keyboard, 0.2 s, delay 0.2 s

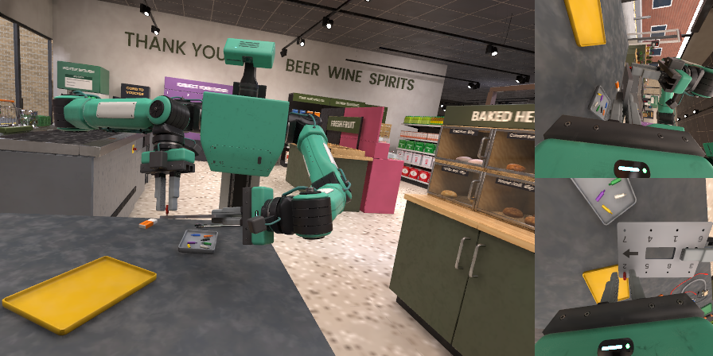R -199 208 657, 12 94 -32, 94 -22 -28, 20. L -80 211 632, -87 25 43, -12 -94 31, 6. Camera 343, 2 18 98, 99 -11 0

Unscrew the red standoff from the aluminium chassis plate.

R> d1 i3 e24 l8 L> x6
